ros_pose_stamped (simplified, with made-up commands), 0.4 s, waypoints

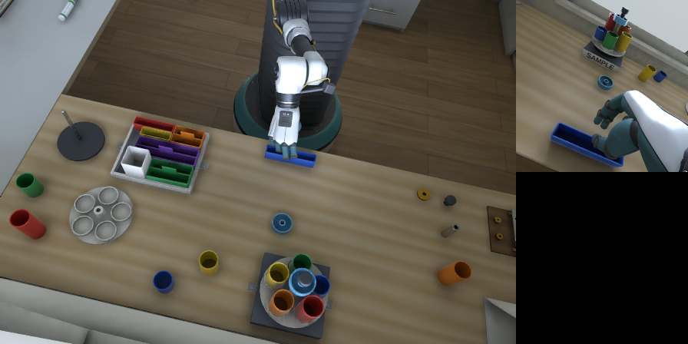R 645 -155 838, 7 22 -97, 96 -29 0, 14, tips 15 33 124, 24 61 125, 7 62 125, -10 40 66, -21 39 59. Base. Camera 1183 -360 1737, -46 10 -88, 6 99 8
pose: {position: {x: 0.6451, y: -0.1549, z: 0.8376}, orientation: {x: -0.798, y: -0.592, z: -0.092, w: 0.069}}
gripper: {position: 0.0139}
thumb: {thumb_x: 0.0145, thumb_y: 0.0326, thumb_z: 0.1240}
index: {index_x: 0.0240, index_y: 0.0615, index_z: 0.1250}
middle: {middle_x: 0.0067, middle_y: 0.0617, middle_z: 0.1252}
ring: {ring_x: -0.0097, ring_y: 0.0403, ring_z: 0.0658}
little: {little_x: -0.0214, little_y: 0.0392, little_z: 0.0595}
base: {forward: 0.0000, left: 0.0000, turn_left: 0.000}

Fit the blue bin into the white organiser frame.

pose: {position: {x: 0.6456, y: -0.1566, z: 0.8062}, orientation: {x: -0.798, y: -0.593, z: -0.090, w: 0.066}}
gripper: {position: 0.0141}
thumb: {thumb_x: 0.0145, thumb_y: 0.0322, thumb_z: 0.1241}
index: {index_x: 0.0240, index_y: 0.0609, index_z: 0.1251}
middle: {middle_x: 0.0067, middle_y: 0.0618, middle_z: 0.1252}
ring: {ring_x: -0.0097, ring_y: 0.0403, ring_z: 0.0653}
little: {little_x: -0.0212, little_y: 0.0392, little_z: 0.0592}
base: {forward: 0.0001, left: -0.0001, turn_left: 0.000}
